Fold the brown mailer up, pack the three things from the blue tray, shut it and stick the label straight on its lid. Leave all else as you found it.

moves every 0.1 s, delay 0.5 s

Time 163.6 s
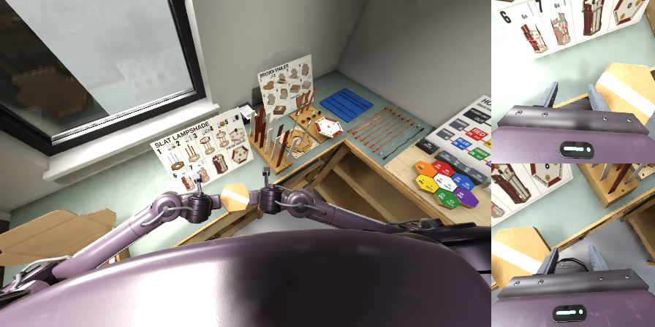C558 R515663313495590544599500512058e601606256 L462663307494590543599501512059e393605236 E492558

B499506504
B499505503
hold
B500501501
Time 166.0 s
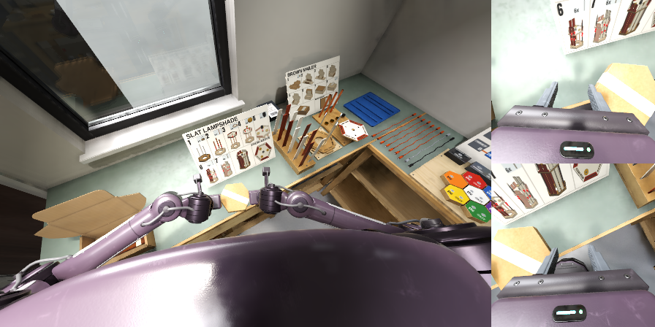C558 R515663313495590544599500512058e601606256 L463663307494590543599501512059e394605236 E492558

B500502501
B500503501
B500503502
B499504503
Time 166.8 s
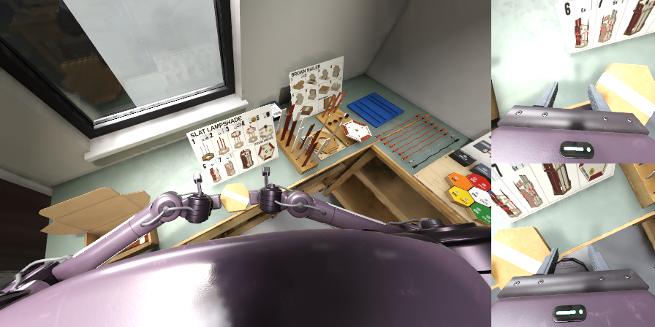C558 R515663313495590544599500512058e601606256 L462663307494590543599501512059e393605236 E492558

B499508505
B498509506
B498510506
B498510507
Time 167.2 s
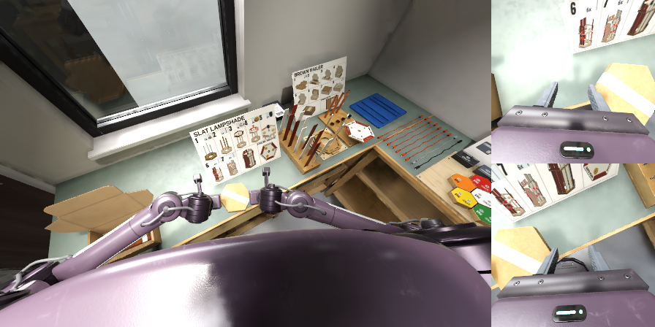C558 R515663313495590544599500512058e601606256 L462663307494590543599501512059e394605236 E492558

B498511507
B498512508
B498513508
B498513508
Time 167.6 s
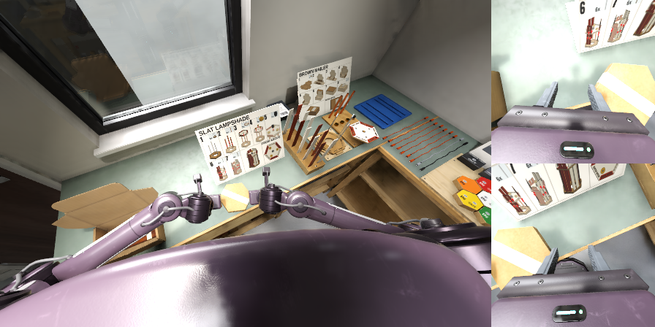C558 R515663313495590544599500512058e601606256 L462663307494590543599501512059e393605236 E492558

B498513508
B497514509
B497514510
B497515510
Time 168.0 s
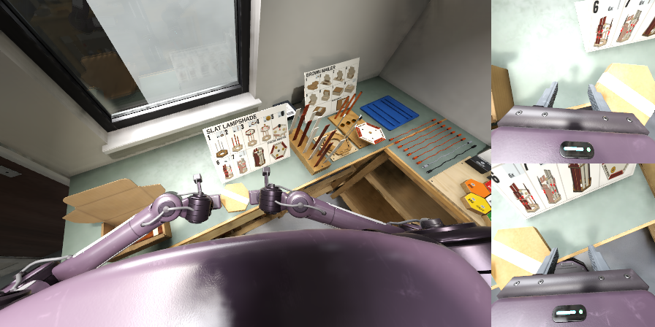C558 R515663313495590544599500512058e601606256 L462663307494590543599501512059e393605236 E492558

B498516510
B498516510
B497516510
B497516510
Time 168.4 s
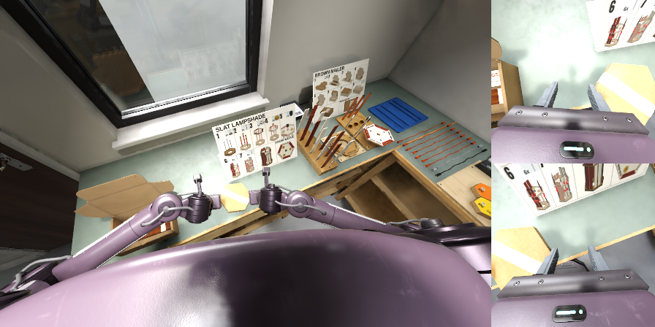C558 R515663313495590544599500512058e601606256 L462663307494590543599501512059e394605236 E492558

B497517511
B497517511
B497517511
B497517511
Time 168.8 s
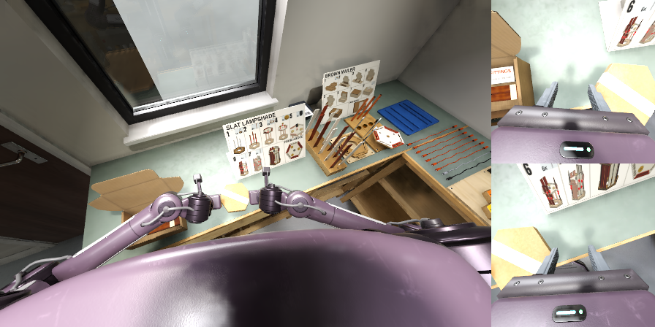C558 R515663313495590544599500512058e601606256 L462663307494590543599501512059e394605236 E492558

B497517511
B497517511
B497517511
B497517511
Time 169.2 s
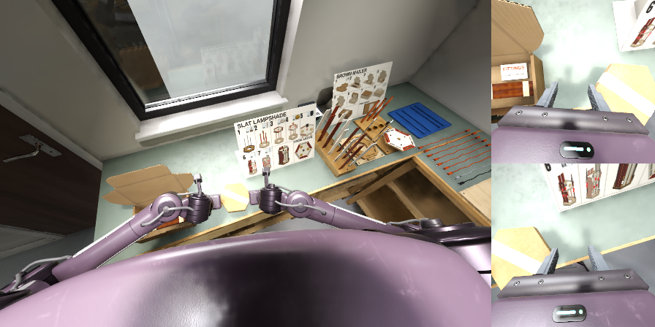C558 R515663313495590544599500512058e601605256 L462663307494590543599501512059e393605236 E492558

B497517511
B497517511
B497517511
B497516510
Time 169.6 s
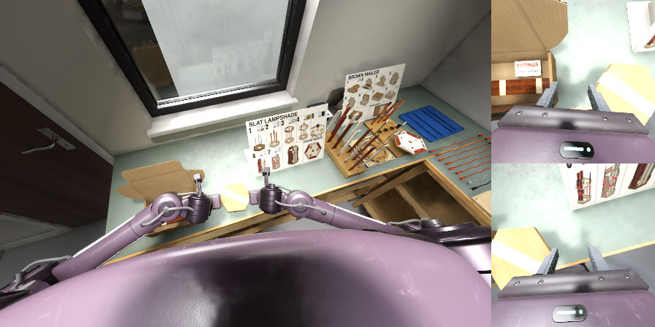C558 R515663313495590544599500512058e601606256 L462663307494590543599501512059e394605236 E492558

B497516510
B497515510
B497515510
B498515510
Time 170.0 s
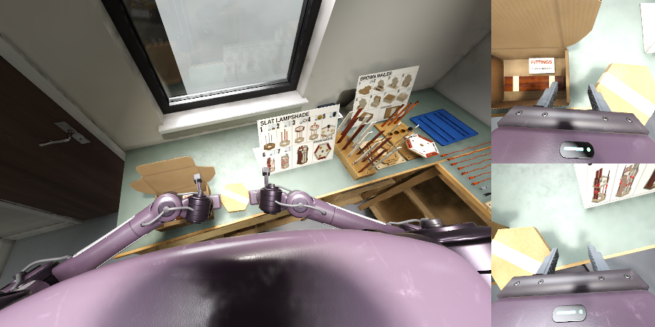C558 R515663313495590544599500512058e601606256 L462663307494590543599501512059e394605236 E492558

B498515509
B498514509
B497513508
B498512508
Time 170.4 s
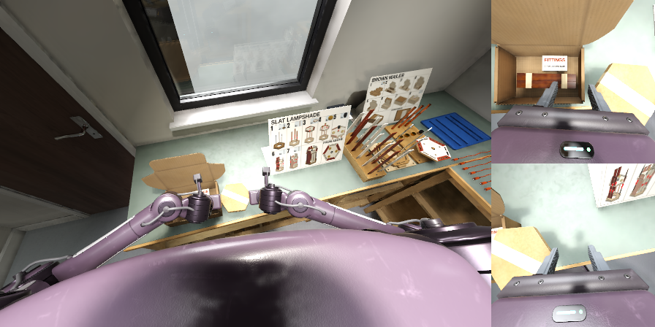C558 R515663313495590544599500512058e601606256 L463663307494590543599501512059e394605236 E492558

B498512508
B498511508
B498511507
B498510506
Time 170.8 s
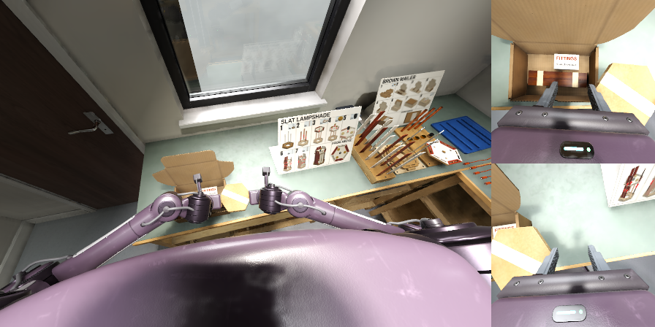C558 R515663313495590544599500512058e601606256 L463663307494590543599501512059e394605236 E492558

B498509506
B499508505
B499508505
B499507504
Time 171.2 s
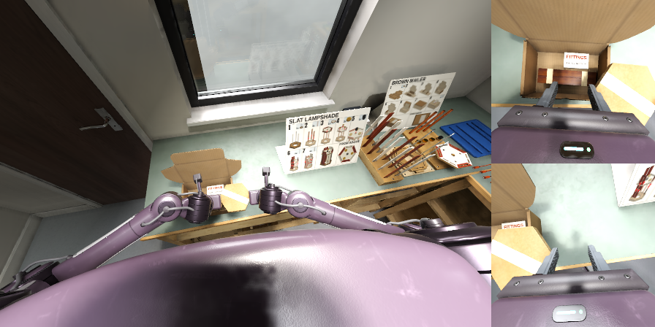C558 R515663313495590544599500512058e601606256 L462663307494590543599501512059e394605236 E492558

B499506504
B499505503
B499505503
B499504502
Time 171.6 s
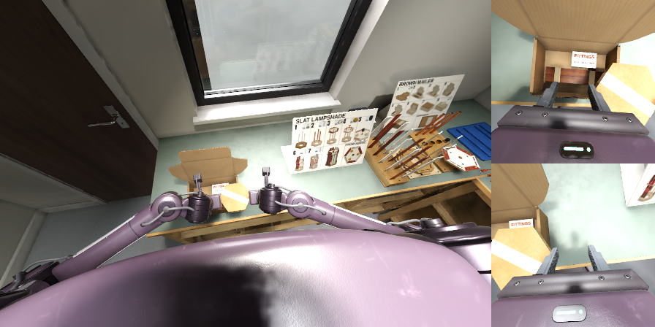C558 R515663313495590544599500512058e601606256 L463663307494590543599501512059e393605236 E492558

B500502502
B500501501
hold
hold
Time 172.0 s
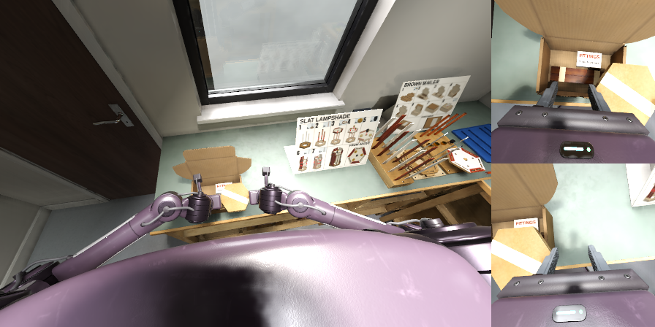C558 R515663313495590544599500512058e601606256 L463663307494590543599501512059e394605236 E492558

hold
hold
R484501506500500501500 L490501508500501499500
R471504515 L477504517
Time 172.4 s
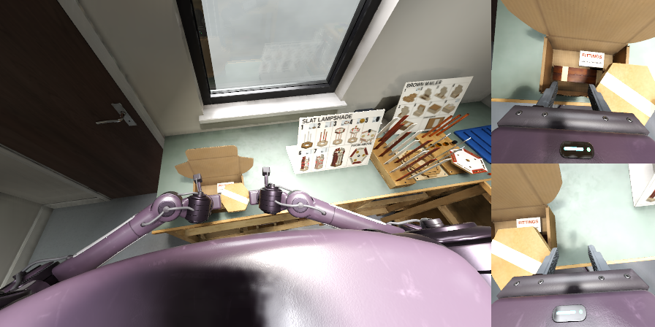C558 R515663313495590544599500512058e601606256 L463663307494590543599501512059e394605236 E492558

R465505519 L471506520
R465505518500500501500 L471506520
R466505517500500501500 L472505520
R470507516 L476506518501501499500
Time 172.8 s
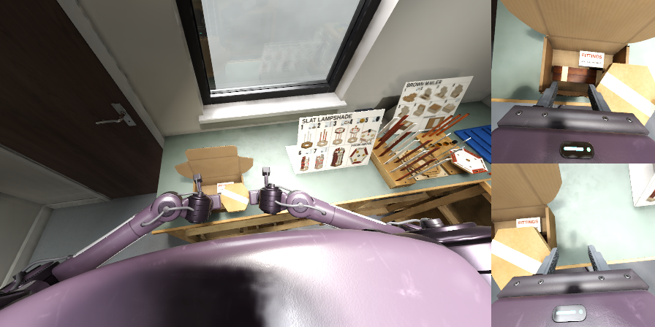C558 R514664314495590544599500512058e601606256 L462663307494590543599501512059e393605236 E492558

R481517509 L487517511
R492529501 L498529504
R497533498 L504533500
R498531498 L505531499
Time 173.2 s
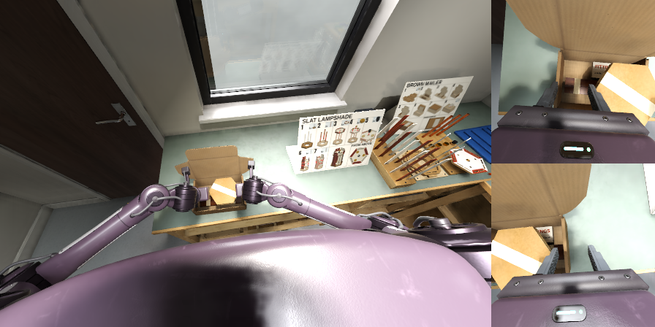C558 R502667322496590544599499511058e589613262 L449667316494590543599501512059e390601235 E492558

R498526498 L505525499e504503506
R498520498 L504520499
R497513498 L504513499
R498508498 L504508499
